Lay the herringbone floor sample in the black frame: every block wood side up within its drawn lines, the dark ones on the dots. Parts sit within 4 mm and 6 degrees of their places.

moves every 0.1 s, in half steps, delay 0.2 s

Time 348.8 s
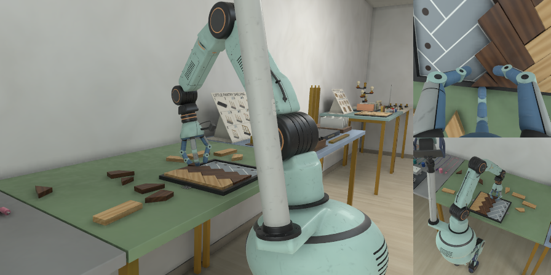C510 R492575546521597487415512449046t500469647i527516646m473516647e515458499

R504500498
hold
R500500500
R498498502
R496494502
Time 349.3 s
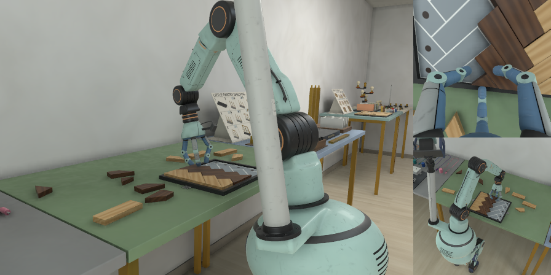C510 R493575546521597487415512449046t500469647i527516646m473516647e515458498

R496488502
R496480502
R498478502
R500482500
R500490500
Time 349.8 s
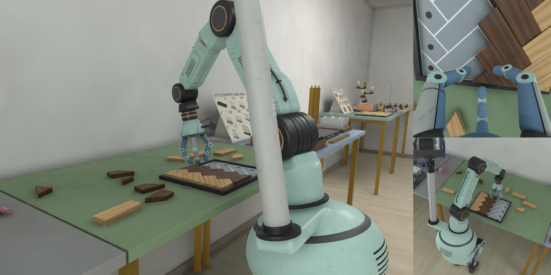C510 R492572546521597487415512449046t500469647i527516646m473516647e516457497

hold
hold
hold
hold
R495500507500496504500t500488500i510506500m490506500
R488500519503488508500
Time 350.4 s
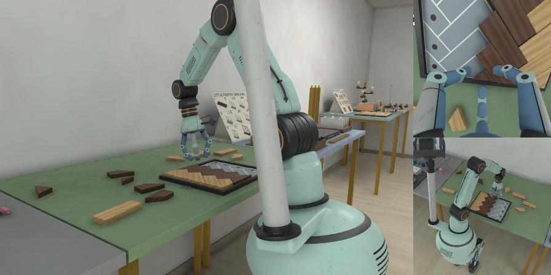C510 R492570546521597487415512449046t500469647i527516646m473516647e517456496

R471500545503472512500m491505500
R449500572504456518500i504502500
R435502591504442520500
R431504604506434519500
R432514600508438517500
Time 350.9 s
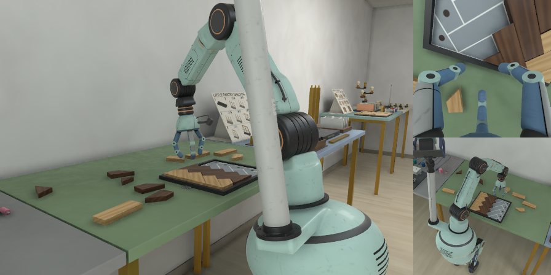C510 R485570556514599493425505434069t500458647i537521646m464521647e515459500

R443520585509446513500
R462520556507464509500
R479516528505482506500
R491510511504492502500
hold
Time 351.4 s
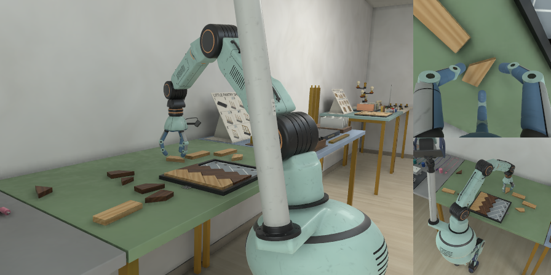C510 R469574580502600502468502405070t500457647i537521646m463521647e508471512

hold
hold
hold
R500504500
R498508498
R496514496500502500500
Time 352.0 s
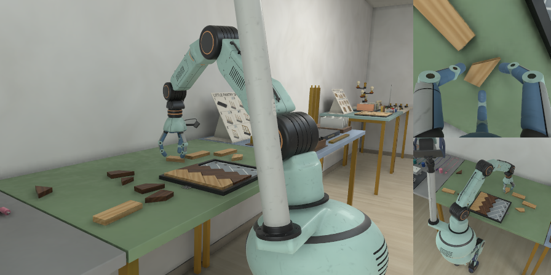C510 R468574581501600503470504405070t500457647i537521646m463521647e508472513

R498516496
R500516498
R500514500t500501500i499500500m501499500
R500510500t500504499i495497499m505497499
R500506500t500505500i496498500m504498500
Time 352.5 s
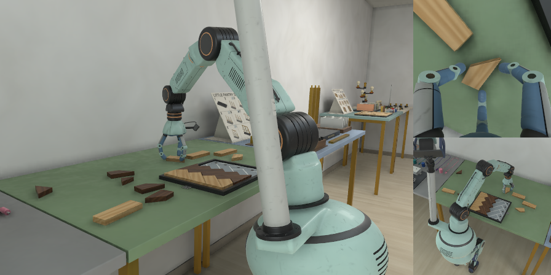C510 R468578580501600503469504405070t500457647i537521646m463521647e507473514

Rt500505500i496498500m504498500
Rt500504501i497498501m504498501
Rt500504500i497498500m504498500
Rt500499500i496498500m504497500
Rt500499500i496497500m500499500
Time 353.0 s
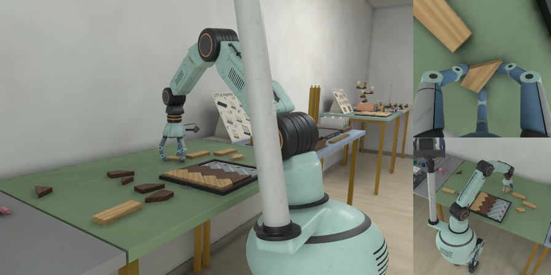C510 R468579580501600503469504405058t500463647i532519647m468519647e507474514

Ri496497500m499500500
Rt500501500i496497500
Ri499499500
Rt500505499i497498499m505497499
Rt500508498i493495497m510494497
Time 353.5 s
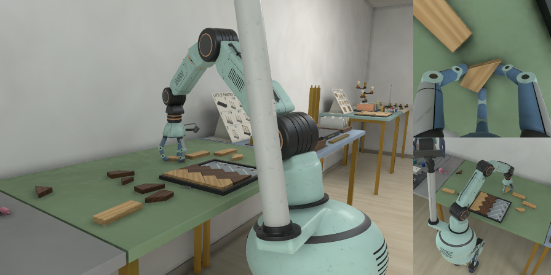C510 R468579580501600503469504405056t500461647i528517647m469518647e507474514

Rt500511497i490493496m513492496
R500498500m509493497
R500488500i492493497m508493497
R500476500t500511498
R502466498500506502500m505494498
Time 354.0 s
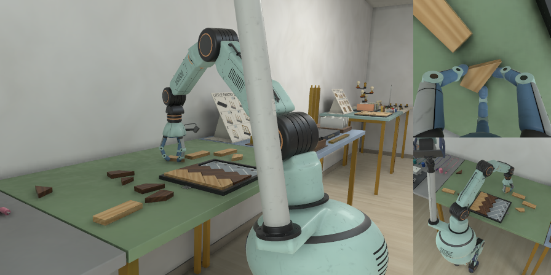C510 R468579580501600503469504405046t500463647i522516645m477516645e507474514

R504462496498516502500
R511472493498538502500
R517484488498564502500
R524494481496586502500
R526498479496598502500
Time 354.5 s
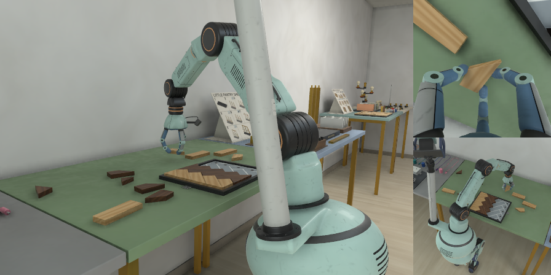C510 R470571579500600503450502413044t500463647i521516645m478516645e509470511

R528500477496602502500
R528500477498604500500
R530500479498604500500
R528500479498604500500
R528500477498604500500
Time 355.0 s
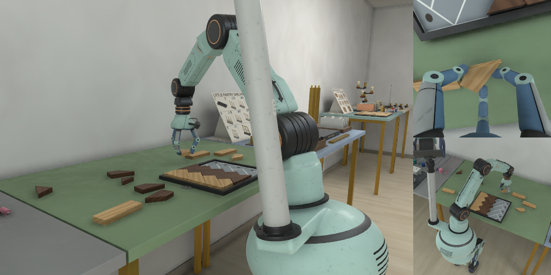C510 R477571573500600500401500490044t500463647i521516645m478516645e513465508

R528500477500604500500
R530500477500606500500
R530498477498606500500
R528500479498606500500
R528500479498606502500
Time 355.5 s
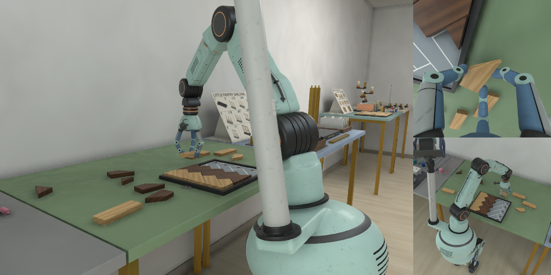C510 R485571566500600500437500577044t500463647i521516645m478516645e517460503

R530500477496606504500
R530498477495604509500
R530500479491604513500
R530500479490606515500
R530500479486602516500
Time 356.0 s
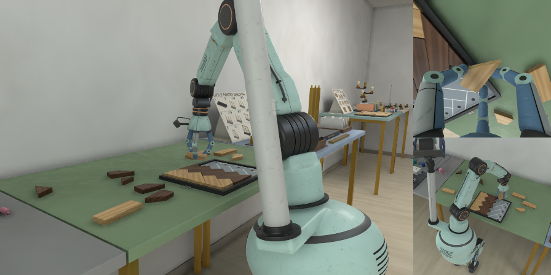C510 R492571560494600499531503595044t500463647i521516645m478516645e521455498

R532500476482600516500
R528502481479590514500
R522504484481574512500
R515506488487550509500
R508504495493526507500
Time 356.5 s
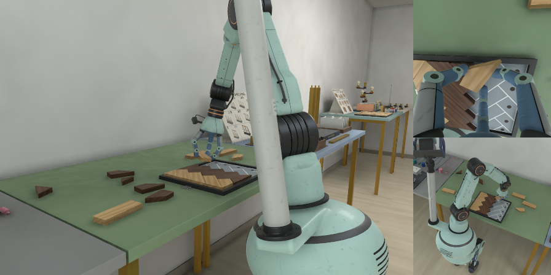C510 R500571554477597496592523532044t500463647i521516645m479516645e527452494

R502502500496510504500
hold
hold
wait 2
R502504500
R502506502
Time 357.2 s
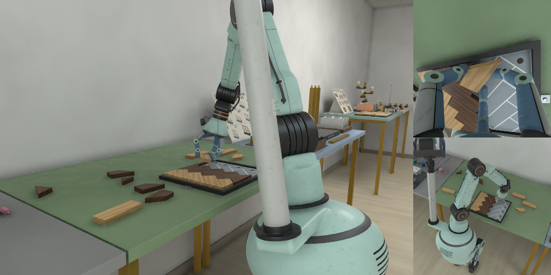C510 R501572553472596496595528513044t500463647i521516645m479516645e529451494

R500510502500498502500
R500512502
R500514500
R500514500
R500514500
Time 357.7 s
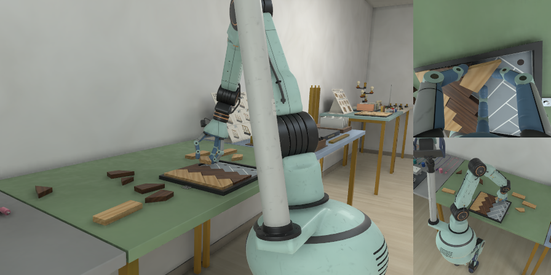C510 R501574554471596496595529514044t500463647i521516645m479516645e529452496

R500512500
R500508500
R500506500
R498504498
R496502496
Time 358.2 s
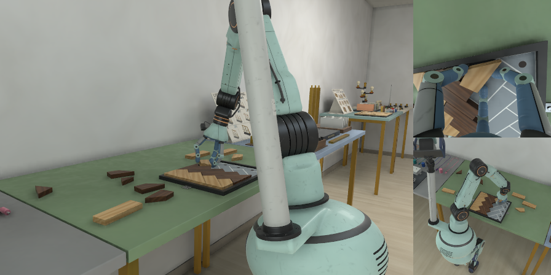C510 R501577554471596496595529514044t500463647i521516645m479516645e528453498

R495500494
R495500494t500510497i496494498
Rt500507498i500496500m500497500
Rt500501499i508501501m492501501
Rt500497500i514504502m486504502
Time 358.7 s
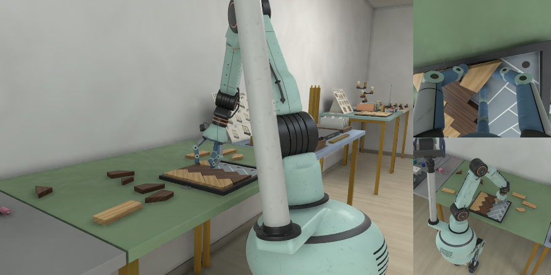C510 R500577553471596496595529514044t500463647i521516645m479516645e528453498

R500500500t500496500i515505502m485505502
Ri514505502m486505502
Ri511505501m489505501
Ri509505501m490505501
hold
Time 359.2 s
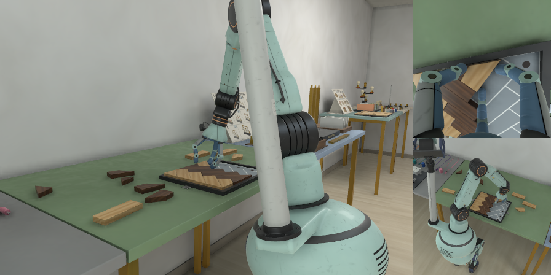C510 R500577553471596496595529514061t500459647i532518646m468518646e528453498

R498500500i506504501m493505501
R496496498i505504501
R494498499m497503501
R492500499i499500500m500501501
Ri496498500m504499500
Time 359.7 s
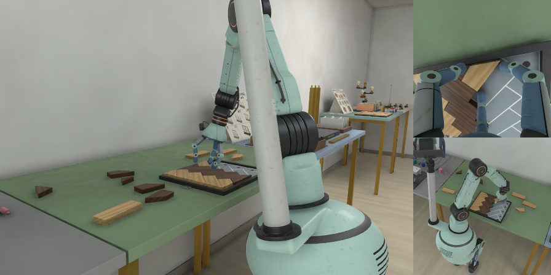C510 R500576553472596496595529514073t500459647i540522647m459522647e528453497

Ri495498500m505498500
Rm506497500
Rm505497500
hold
Ri499499499m502499499
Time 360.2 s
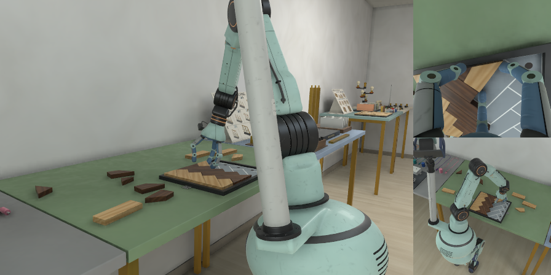C510 R499576552471596496595529514070t500459647i537521647m462522647e527453497

R500498500t500498500i501500500m498501500
R504488502i501500500
R506480501
R502474504500502498500
R498474514499506494500
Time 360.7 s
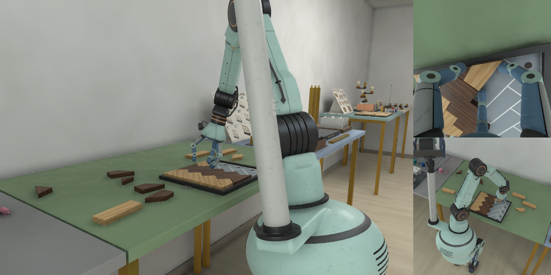C510 R499575553471596496595529514068t500457647i537521647m464521647e528453497

R492482539499518488500
R489492570496532482500
R486498598496544478500
R483500619498554478500
R483502624500560480500
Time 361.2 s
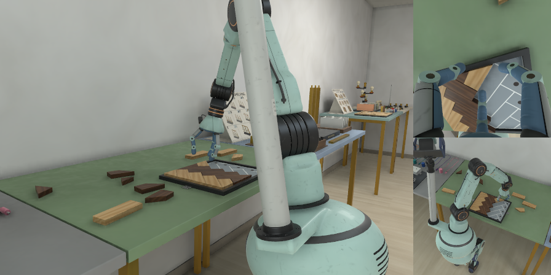C510 R499570561479598497598521501070t500457647i537521647m463521647e527454498

R485506622500560482500
R486512614501554488500
R488520594502544496500
R492518557502528500500
R497514526502514500500
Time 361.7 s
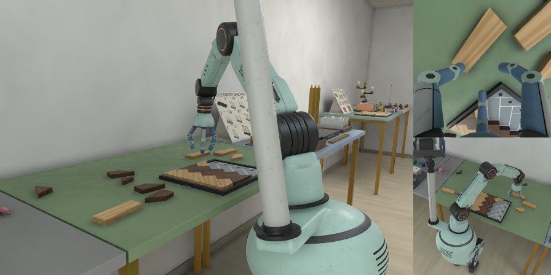C510 R495571593497600501587503451070t500457647i537521647m463522647e520470519

R499508508
hold
hold
hold
hold
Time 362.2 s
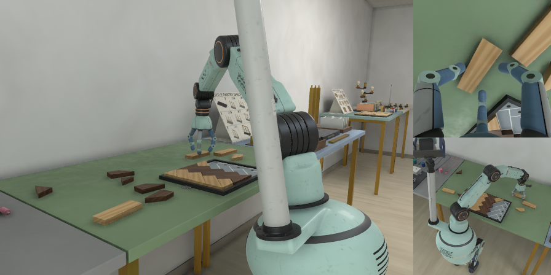C510 R494574602497600502580503439070t500457647i537521647m463522647e519477525

R498504500
R496508500
R494512501
R496516500502500502500
R498516500
R500514500500500500500t500501500i498499500m502499500
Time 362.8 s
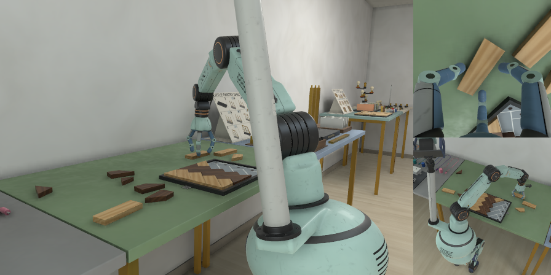C510 R493576602497600502580504440070t500457647i537521647m463521647e518478525

R500510500t500505499i494497498m506496498
R500506500t500505500i495498500m505497500
Rt500505500i495498500m505497500
Rt500504500i497498500m504498500
Rt500505500i496497500m504497500
